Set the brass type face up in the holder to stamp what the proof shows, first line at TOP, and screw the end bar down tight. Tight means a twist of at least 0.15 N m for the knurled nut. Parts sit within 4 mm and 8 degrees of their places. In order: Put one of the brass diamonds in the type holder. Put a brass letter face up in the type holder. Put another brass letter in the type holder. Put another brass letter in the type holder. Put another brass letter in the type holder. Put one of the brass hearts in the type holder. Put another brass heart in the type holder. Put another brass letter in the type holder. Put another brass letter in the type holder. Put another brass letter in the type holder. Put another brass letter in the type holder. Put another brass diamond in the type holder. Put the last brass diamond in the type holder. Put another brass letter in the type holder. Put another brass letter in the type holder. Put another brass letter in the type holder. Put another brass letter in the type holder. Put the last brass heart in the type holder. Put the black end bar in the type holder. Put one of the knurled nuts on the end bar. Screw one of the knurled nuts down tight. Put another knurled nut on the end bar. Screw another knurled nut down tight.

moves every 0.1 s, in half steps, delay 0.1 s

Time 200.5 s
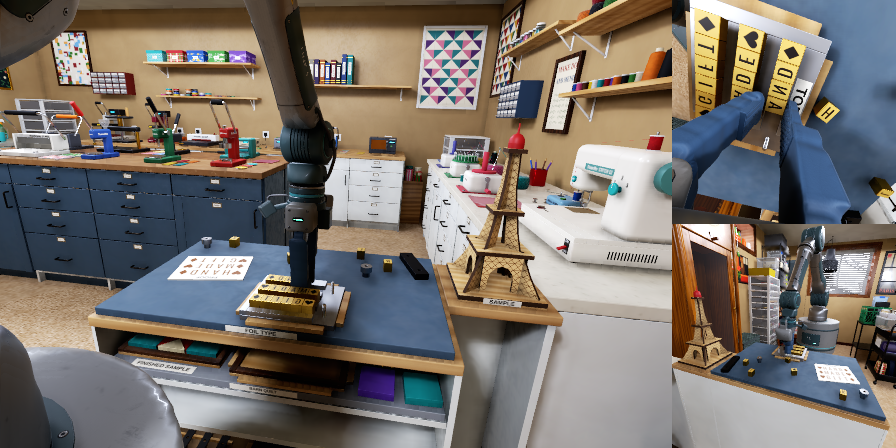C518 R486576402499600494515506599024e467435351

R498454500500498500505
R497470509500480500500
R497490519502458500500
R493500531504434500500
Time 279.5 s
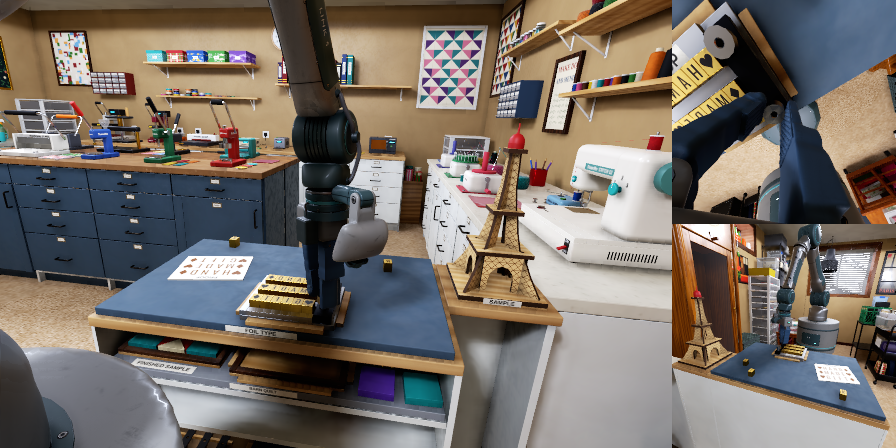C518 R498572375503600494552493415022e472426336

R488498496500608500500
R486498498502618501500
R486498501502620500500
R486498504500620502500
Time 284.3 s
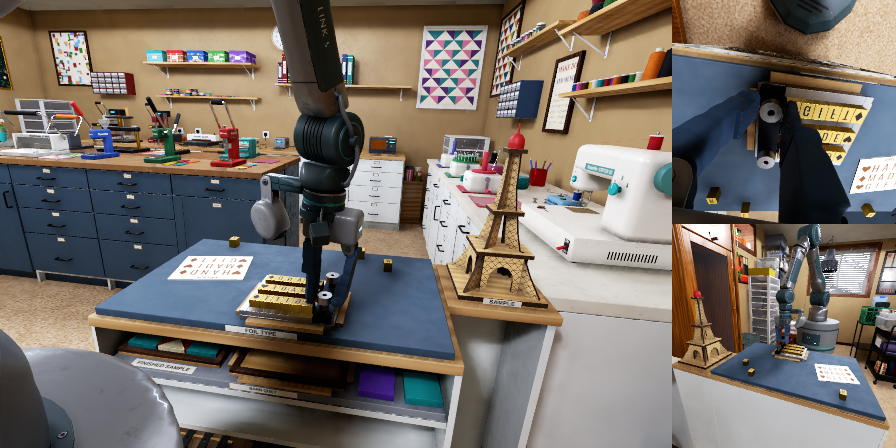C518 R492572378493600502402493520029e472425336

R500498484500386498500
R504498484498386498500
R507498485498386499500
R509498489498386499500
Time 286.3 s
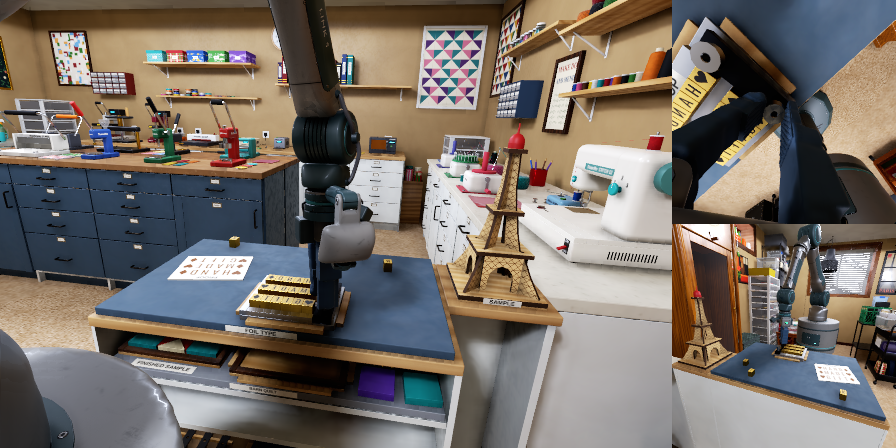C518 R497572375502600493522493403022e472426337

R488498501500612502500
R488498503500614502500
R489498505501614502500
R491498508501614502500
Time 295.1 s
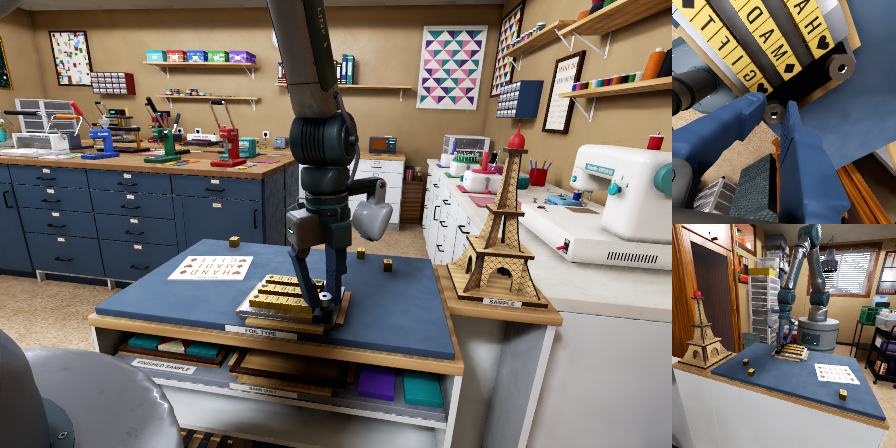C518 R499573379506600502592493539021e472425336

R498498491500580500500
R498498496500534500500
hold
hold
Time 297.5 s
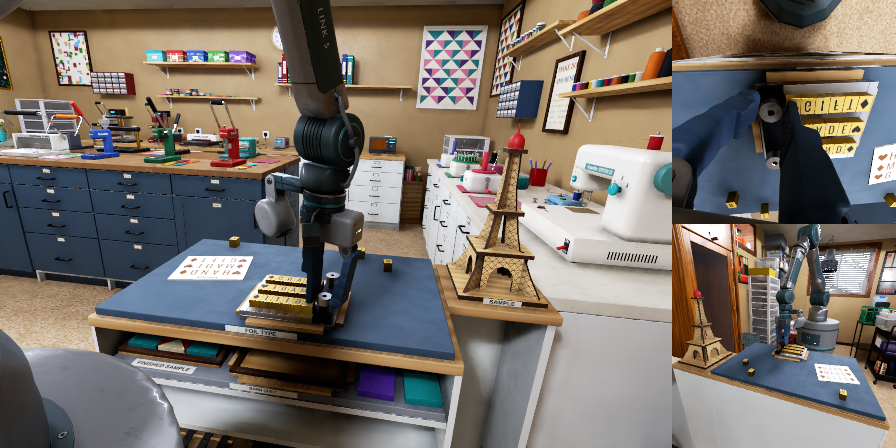C518 R493572379493600503407493535029e472425336

R498498484498384501500
R503498484498386500500
R505498485500386500500
R508496486501384498500
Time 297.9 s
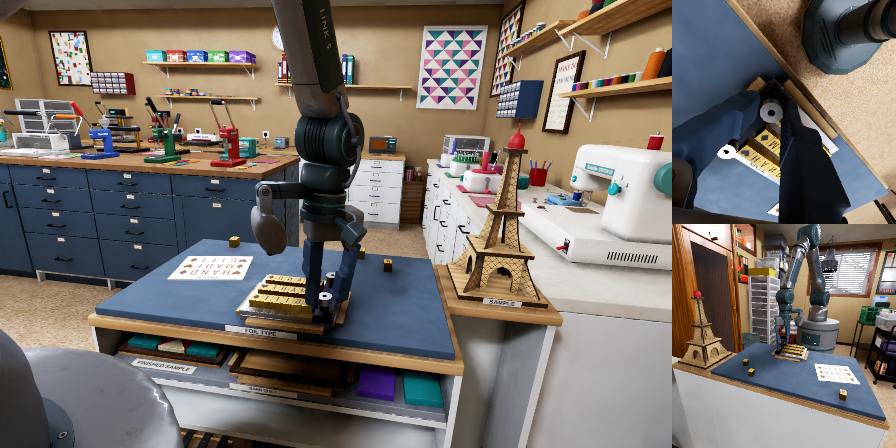C518 R493573376494600497412493453029e472426336

R510498490499384497500
R512500495499386499500
R512500500499400498471
R509498501500442500500
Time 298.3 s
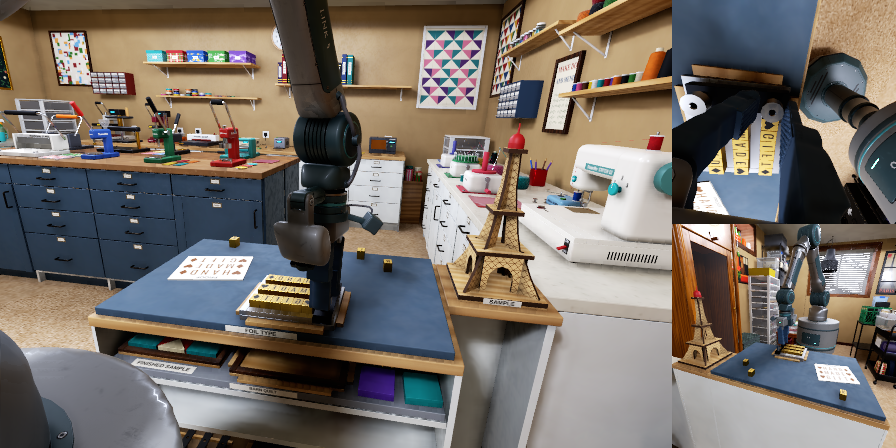C518 R495573375498600493478493403029e472426337

R502498500
R500498500500498500500
hold
hold
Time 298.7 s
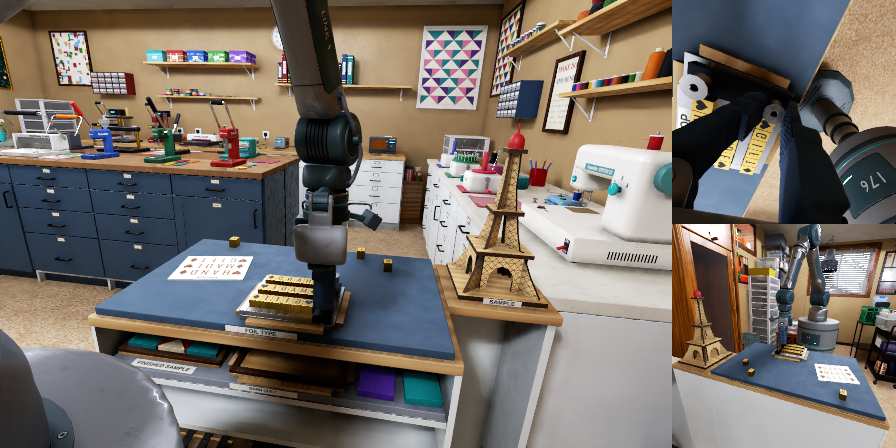C518 R496573375499600493494493400022e472426337

R498498498502516498500
R492498500502556500500
R490498503500594500500
R489498505500610502500
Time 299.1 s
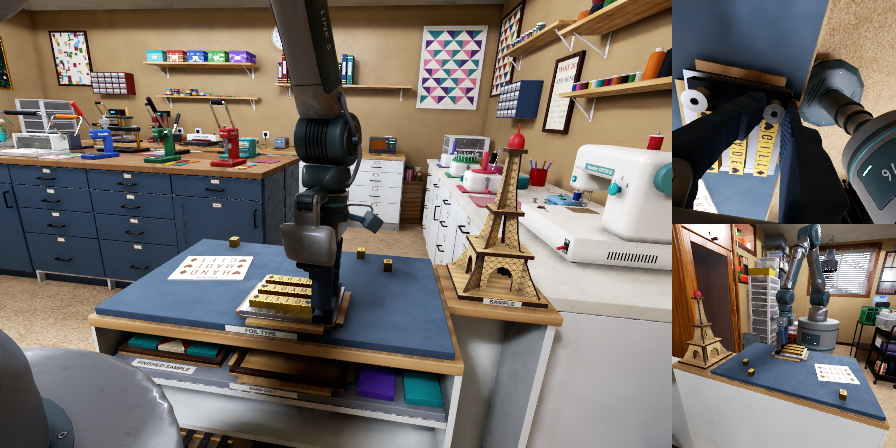C518 R495573375498600494467493406022e472426337

R490498507501612502500
R492498509501612502500
R494498510502612501500
R496498511502612501500
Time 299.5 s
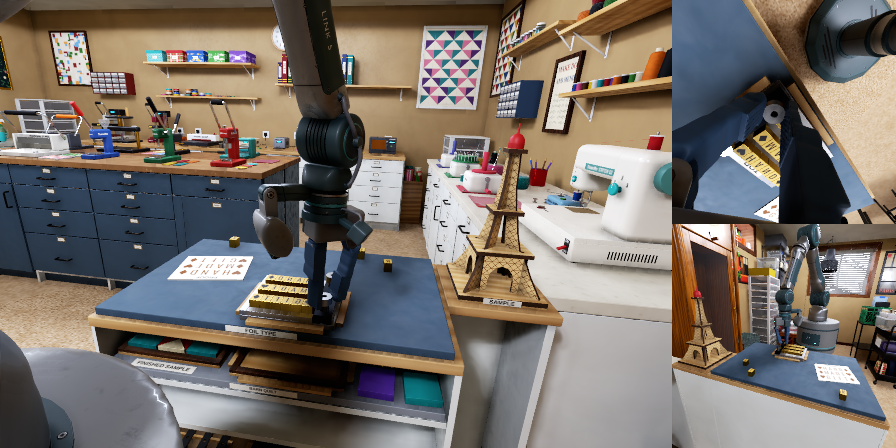C518 R493573377494600497408493461021e473426337

R499498510501612502500
R501496510502612502500
R503496510502612502500
R505496509503612501500
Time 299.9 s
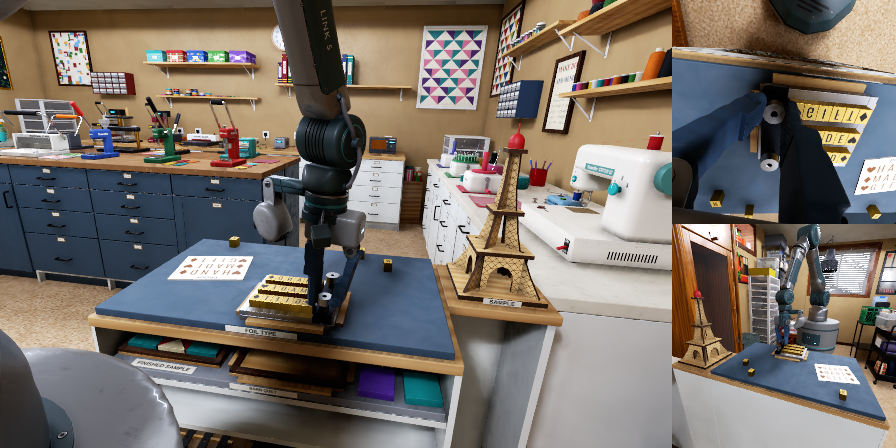C518 R493573379494600503409493542021e473426336

R504496507501600502500
R503496503501558501500
hold
hold
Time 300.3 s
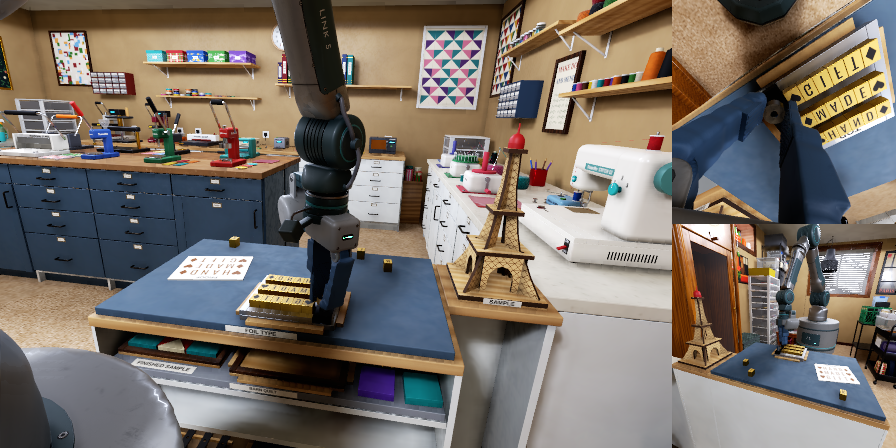C518 R495573380496600505446493584021e473426336

hold
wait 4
R500496500503516499500
R500496500503534499500
R502496501500540500500
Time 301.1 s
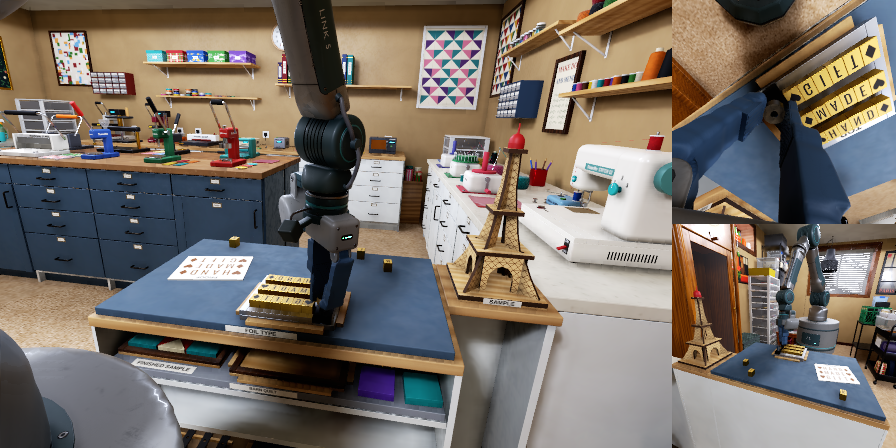C518 R495573380497600506450493586021e473425336

R502496501500540500500
R502496501502538501500
R502496501502538501500
R502496500502540500500
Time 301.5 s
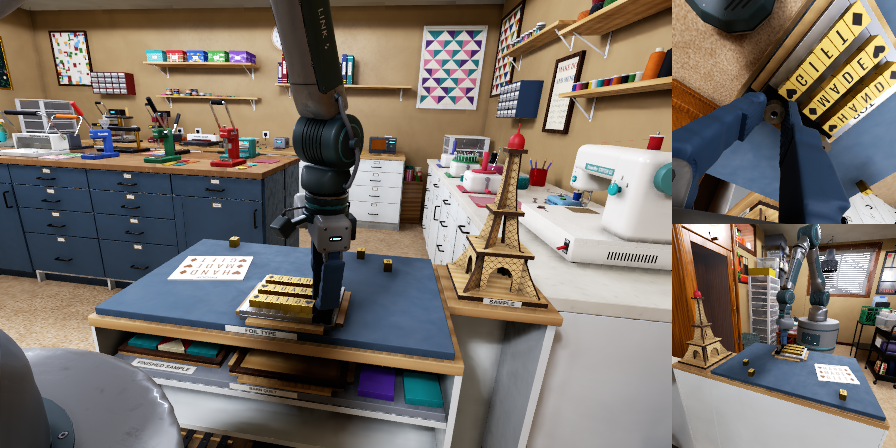C518 R495573381498600507477493597021e472425336

R502496498500540500500
R502496498500538500500
R502496498502538500500
R502496498502540500500
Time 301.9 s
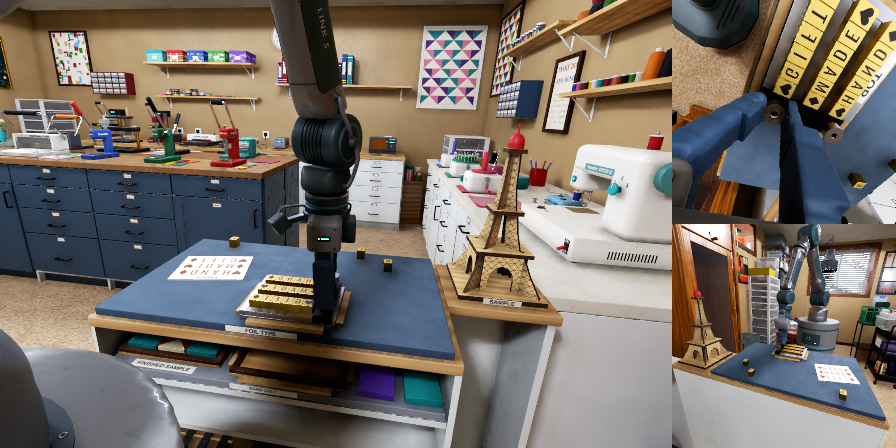C518 R496573381500600507506493600022e472425336

R498498498500494500500
hold
hold
hold
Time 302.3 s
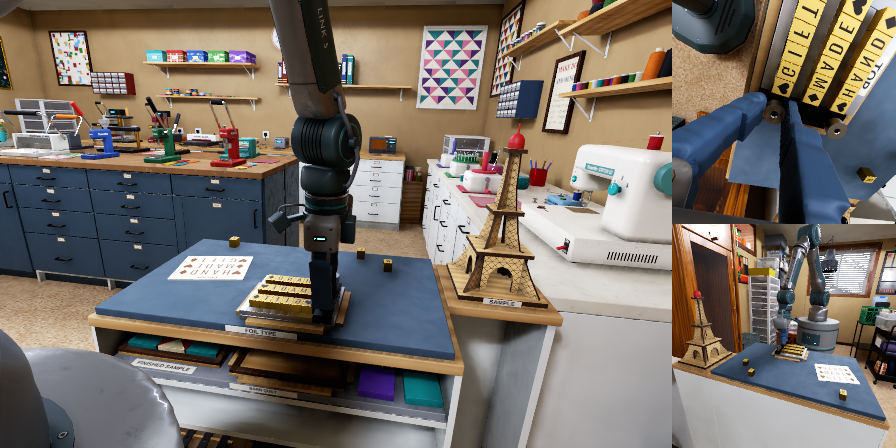C518 R496573381501600507511493599022e472425336

hold
R500498498500510500500
R502498498500522500500
R502498498502530500500
R502498498502530500500
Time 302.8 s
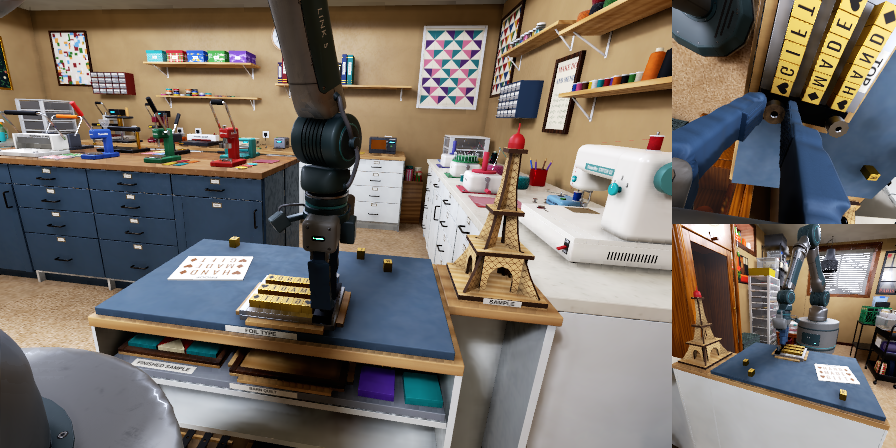C518 R497573381501600506517493598022e472425336

R500498498500520500500
R499498498
hold
hold
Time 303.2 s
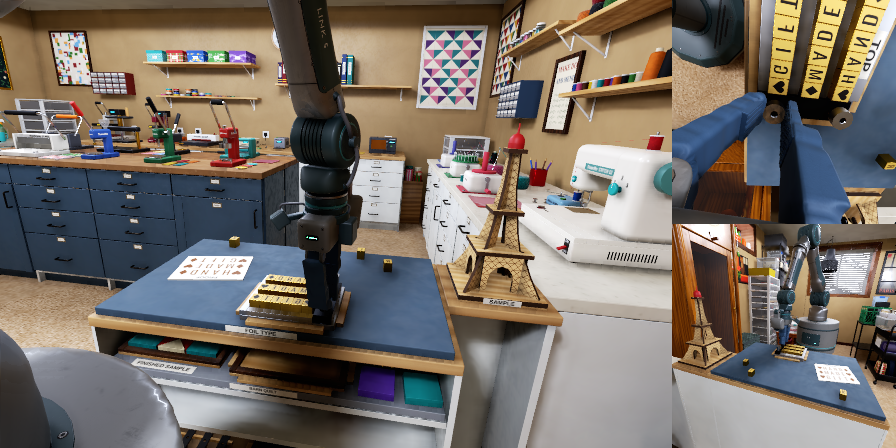C518 R497573381502600506530493595022e472425336

hold
hold
R499500498
hold
hold
R499498498500500500500
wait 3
R499498498500500500510
R499498498500500500507
hold
hold
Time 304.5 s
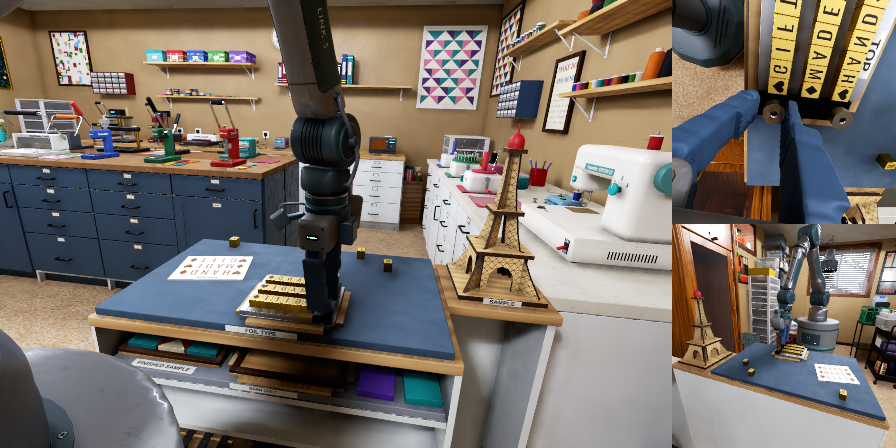C518 R497573381502600506530493595029e472425336

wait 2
R500492500
R501484502500502500500
R501466502498502501500
R498452501494500502507
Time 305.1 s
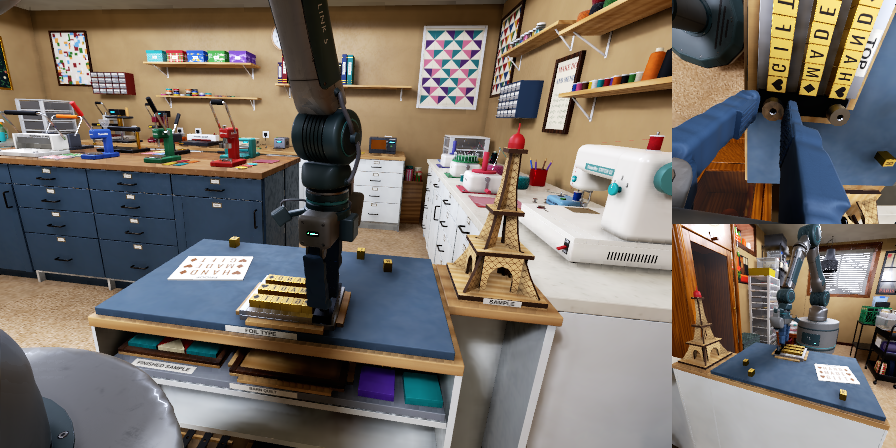C518 R497571381502600506531494595029e472425335

R493446504494496502500
R489446512496492501500
R485432519498486501500
R482414524498484501500
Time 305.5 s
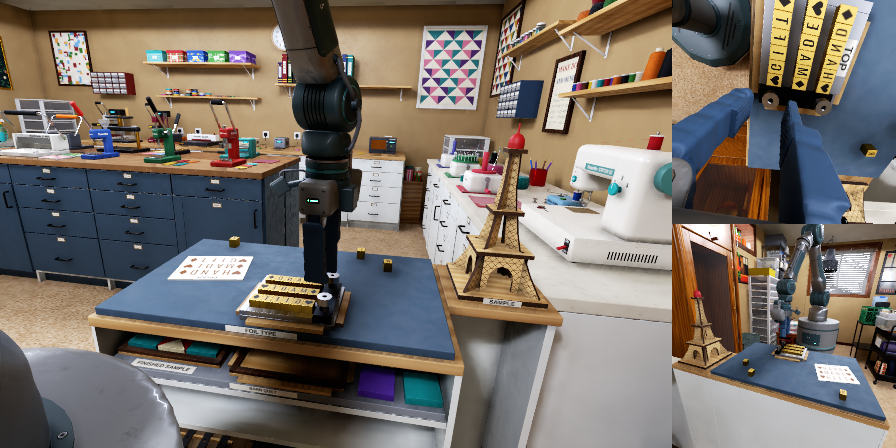C518 R496560383501600502527497596036e468420330

R481416522496484501500
R483432516496486501500
R488454513498490500500
R493468507
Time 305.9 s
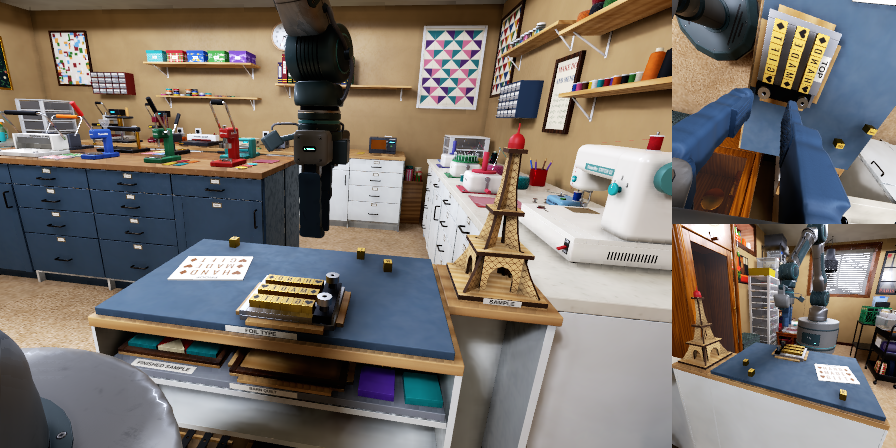C518 R493544388500600501516499599036e461416324

R496484503500498500500
hold
hold
hold
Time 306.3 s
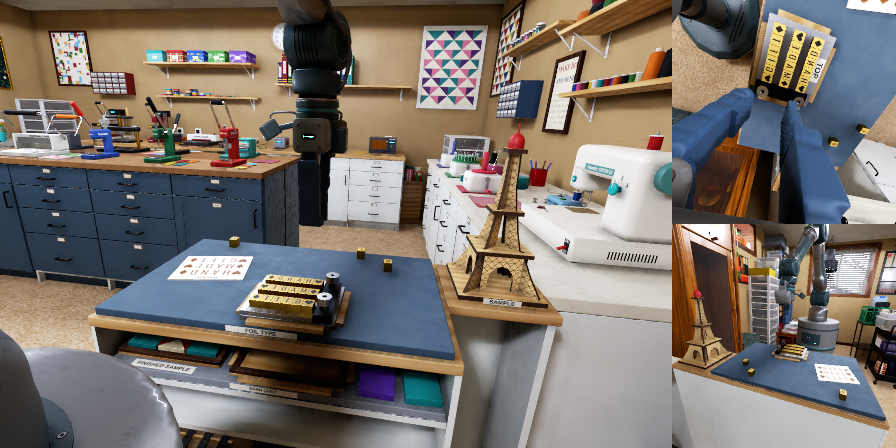C518 R492541388500600500515500599036e460415322

hold
hold
hold
hold
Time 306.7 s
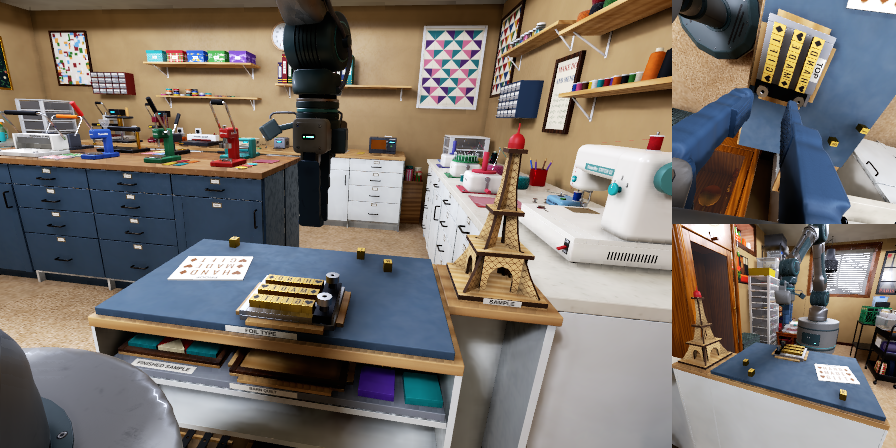C518 R492541388500600500515500599036e460415322

hold
hold
hold
hold
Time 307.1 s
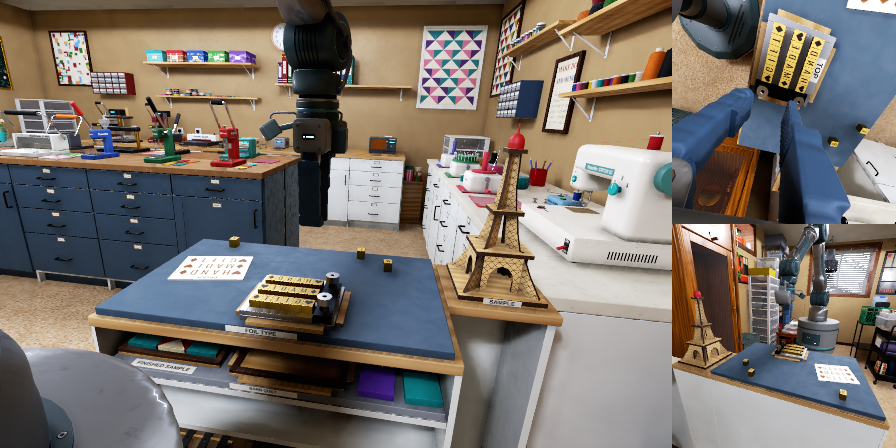C518 R492541388500600500515500599036e460415322

done
